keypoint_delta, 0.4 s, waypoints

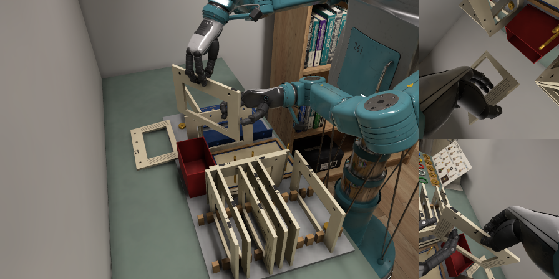R -36 401 723, -4 100 -5, -68 -6 -73, 3, tips 15 38 124, 24 55 126, 6 56 125. L 37 482 668, -65 1 -76, 76 3 -65, 45, tips 15 -17 124, 24 -77 126, 6 -77 126. Base. Camera 748, -3 64 77, 100 5 0

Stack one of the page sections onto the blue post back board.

R500500500497499497503499503t503518493i498489496m499493496 L501500499494500505502500499t500496500i500504500m500504500
